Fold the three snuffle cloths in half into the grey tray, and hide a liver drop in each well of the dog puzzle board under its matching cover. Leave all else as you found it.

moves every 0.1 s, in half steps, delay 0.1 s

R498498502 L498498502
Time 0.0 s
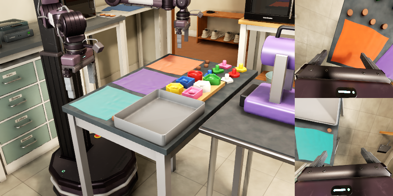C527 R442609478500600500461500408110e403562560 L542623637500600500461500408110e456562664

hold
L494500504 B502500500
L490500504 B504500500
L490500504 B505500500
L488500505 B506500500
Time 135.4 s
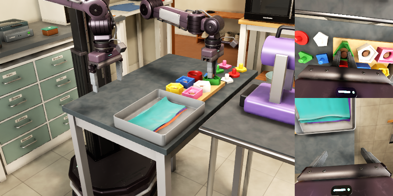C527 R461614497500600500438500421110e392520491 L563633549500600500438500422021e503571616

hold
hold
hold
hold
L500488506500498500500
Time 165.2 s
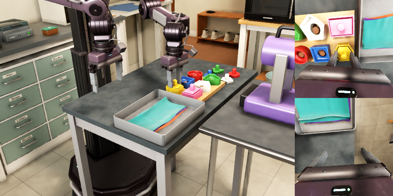C527 R461614496500600500438500421110e392520491 L522632530500600500426500433040e501570614

hold
hold
L500488502
L500476502
L500472502
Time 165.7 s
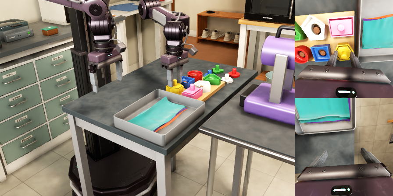C527 R461614496500600500438500422110e392520491 L522630530500600500426500433040e501570613

L500474504
L504476506
L510480510
L521484513500498500500
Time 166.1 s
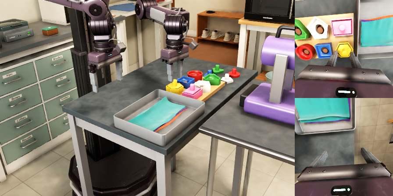C527 R461614496500600500438500422110e392520491 L523625530500600500426500433040e497570612

L531488519500496500500
L539490522500496500500
L543492526500494500500e506498492
L549492530500494500500
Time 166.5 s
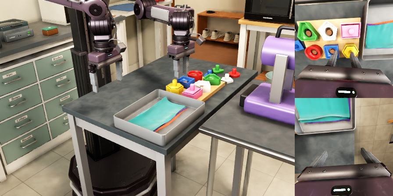C527 R461614496500600500438500422110e392520491 L530623534500600500428500431040e496570613

L556492531500494500500
L558494533500494500500
L560494535500494500500
L564494535500494498500
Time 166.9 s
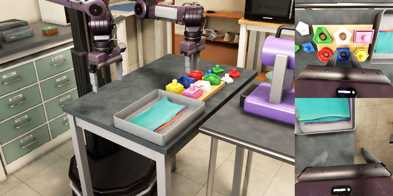C527 R461614496500600500438500421110e392520491 L542622541499600500431499428040e496570612

L566496535500492498500
L564500537500492500500
L564502537500494500500
L562502535500494500500
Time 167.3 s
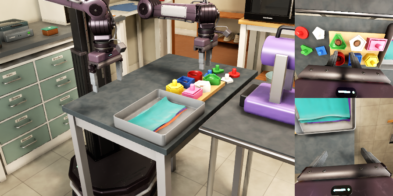C527 R461614497500600500438500421110e392520491 L557621548500600500435499424040e500570612

L562502535500492500500
L558504533500492498500
L556506531500494498500
L549508530500496500500
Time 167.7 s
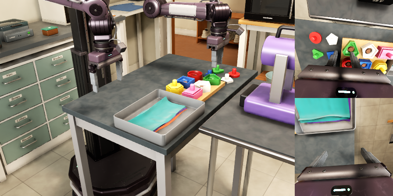C527 R461614497500600500438500422110e392520491 L570622555500600500439500421040e507569612

L545510526500496500500
L539516524500496500500
L531522521500496500500e541490516
L521532513e541490520
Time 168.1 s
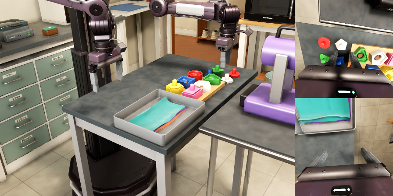C527 R461614497500600500438500422110e392520491 L580626560499600500442500419040e514568614

L512540507500498498500
L504544506
L500542504
L498534502
